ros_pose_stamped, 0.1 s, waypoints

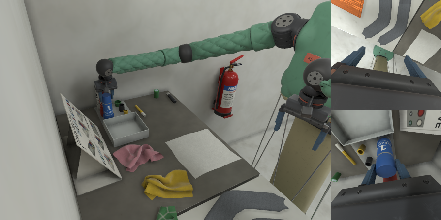R 862 -693 168, -2 -26 -97, 100 -5 -1, 51. L 520 167 384, 0 0 -100, 18 -98 0, 110. Base. Camera 1175 442 838, -44 -71 -55, -86 51 3
right_pose: {position: {x: 0.8623, y: -0.6934, z: 0.1682}, orientation: {x: 0.718, y: 0.684, z: -0.095, w: 0.087}}
right_gripper: {position: 0.0510}
left_pose: {position: {x: 0.5195, y: 0.1667, z: 0.3840}, orientation: {x: -0.996, y: -0.088, z: 0.000, w: 0.002}}
left_gripper: {position: 0.1100}
base: {forward: 0.0000, left: 0.0000, turn_left: 0.000}

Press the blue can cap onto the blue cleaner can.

right_pose: {position: {x: 0.8621, y: -0.6935, z: 0.1701}, orientation: {x: 0.718, y: 0.684, z: -0.095, w: 0.090}}
right_gripper: {position: 0.0389}
left_pose: {position: {x: 0.5193, y: 0.1682, z: 0.3839}, orientation: {x: -0.996, y: -0.086, z: -0.003, w: 0.001}}
base: {forward: -0.0001, left: 0.0000, turn_left: -0.001}
